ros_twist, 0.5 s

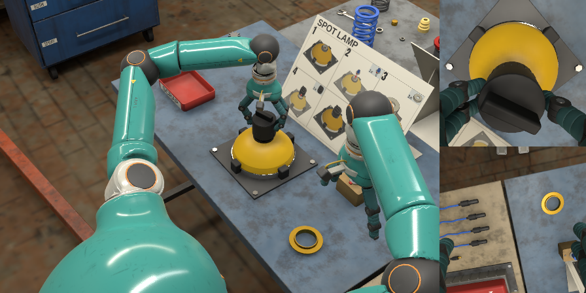R 439 -21 319, 0 0 -100, 0 100 0, 126, tips 0 -75 146, 12 74 147, -12 74 147. L 496 424 143, 1 -1 -100, -77 63 -2, 56, tips 0 36 145, 12 -36 146, -12 -36 146. Base. Camera -66 -562 1193, 28 65 -71, 90 -43 -3

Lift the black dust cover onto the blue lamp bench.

right_twist: {linear: {x: 0.000, y: 0.000, z: 0.000}, angular: {x: 0.00, y: 0.00, z: 0.00}}
right_gripper: {position: 0.126}
right_thumb: {thumb_x: 0.000, thumb_y: 0.000, thumb_z: 0.000}
right_index: {index_x: 0.000, index_y: 0.000, index_z: 0.000}
right_middle: {middle_x: 0.000, middle_y: 0.000, middle_z: 0.000}
left_twist: {linear: {x: 0.004, y: -0.032, z: 0.082}, angular: {x: 0.01, y: 0.01, z: -0.49}}
left_gripper: {position: 0.041}
left_thumb: {thumb_x: 0.000, thumb_y: 0.000, thumb_z: 0.000}
left_index: {index_x: 0.000, index_y: 0.000, index_z: 0.000}
left_middle: {middle_x: 0.000, middle_y: 0.000, middle_z: 0.000}
cmd_vel: {linear: {x: 0.000, y: 0.000}, angular: {z: 0.000}}
